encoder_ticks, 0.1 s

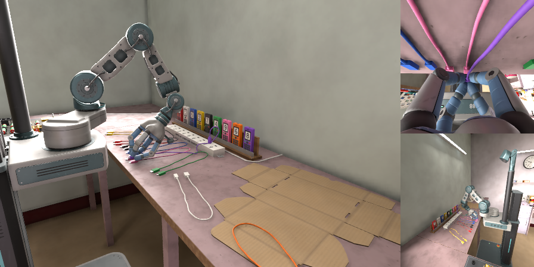R joints -51 66 41 120 27 62 100, 280 8 36, -73 -3 -69, -46 -72 52, 5, tips 0 -16 155, 17 0 156, 0 9 153, -8 0 152. Torso joints 579. Base. Camera -41 -921 416, 54 79 -30, 83 -56 1
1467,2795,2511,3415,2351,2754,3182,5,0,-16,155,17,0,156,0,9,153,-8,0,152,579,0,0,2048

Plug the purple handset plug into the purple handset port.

1465,2823,2391,3444,2350,2758,3145,0,0,3,144,-15,0,135,0,-13,137,14,0,137,580,0,0,2048
